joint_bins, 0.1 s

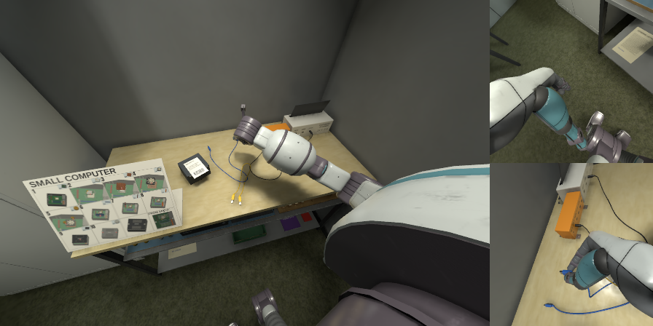R joints 37 43 -26 114 16 -90 155, 722 -338 943, 75 28 -60, -10 -85 -52, 0, tips 23 44 153, 25 69 155, 9 56 80. L joints -36 14 -1 132 -1 -75 77, 138 239 651, -18 -44 -88, -40 -79 48, 119, tips 21 14 152, 30 -130 154, 6 -130 154. Torso joints 524. Base. Head -31 49. Camera 149 -38 1496, 56 -34 -75, -51 -86 0

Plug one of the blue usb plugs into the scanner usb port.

128 128 128 128 128 128 128 0 128 128 128 128 128 128 128 128 128 128 128 128 128 128 128 128 255 128 128 128 128 128 128 128 128 128 128 129 120 124 128 128
